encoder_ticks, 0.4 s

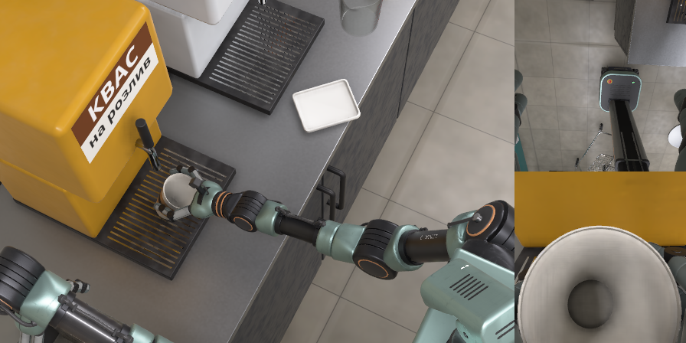R joints 33 -2 46 4 -8 83, 794 -203 117, 94 4 -34, 5 -100 0, 72, tips 0 -46 145, 12 43 147, -12 43 147. L joints 113 0 3 0 -115 90, 658 238 569, 0 0 -100, 0 -100 0, 126, tips 0 75 145, 12 -74 147, -12 -74 147. Torso joints 877. Camera 103 391 1915, 26 -36 -89, -88 -47 -7
2420,2020,2566,2094,1954,2996,72,0,-46,145,12,43,147,-12,43,147,3328,2048,2082,2047,736,3072,126,0,75,145,12,-74,147,-12,-74,147,877

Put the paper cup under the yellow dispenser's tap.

2455,2018,2566,2043,1828,3003,72,0,-45,145,12,44,147,-12,44,147,3327,2048,2084,2047,736,3072,126,0,75,145,12,-74,147,-12,-74,147,877
